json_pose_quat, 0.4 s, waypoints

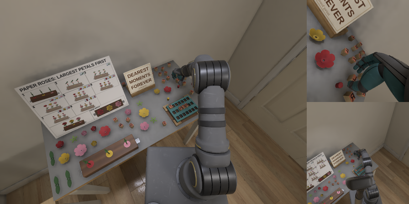R 613 18 64, 8 -12 -99, 82 58 0, 31, tips 12 18 104, 20 61 106, 5 62 106. Base. Head 1 57. Camera 10 160 737, 54 1 -84, 1 -100 0
{"arm": {"position": [0.613, 0.018, 0.064], "rotation": [0.066, 0.459, 0.885, -0.035], "gripper": 0.031, "thumb": [0.012, 0.018, 0.104], "index": [0.020, 0.061, 0.106], "middle": [0.005, 0.062, 0.106]}, "base": [0.000, 0.000, 0.000], "head": [0.014, 0.999]}

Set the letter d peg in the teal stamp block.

{"arm": {"position": [0.699, -0.003, 0.045], "rotation": [0.091, 0.461, 0.881, -0.048], "index": [0.020, 0.061, 0.105]}}
